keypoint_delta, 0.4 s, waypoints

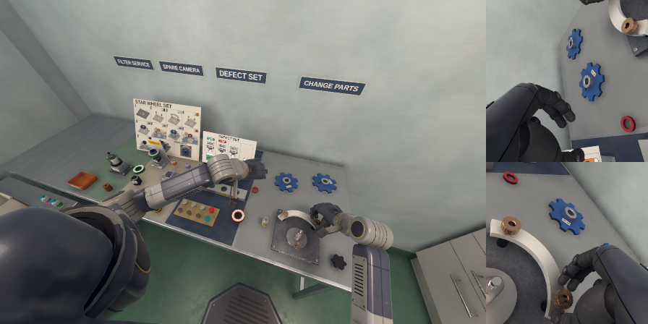R 292 626 263, 0 100 1, -11 -1 99, 31, tips 15 24 124, 24 69 125, 7 69 125, -10 41 64, -21 40 57. L 39 522 412, -8 83 56, -99 0 -14, 35, tips 15 -22 125, 24 -72 125, 7 -72 125, -10 -40 66, -21 -39 60. Base. Camera 1575, 0 73 68, 100 0 0

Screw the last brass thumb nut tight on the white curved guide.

R504501499530500528460500471t500502500i500498500m500499500r500500502l500500502 L501500500t500500500m500500500r500501499l500500500 B500500500
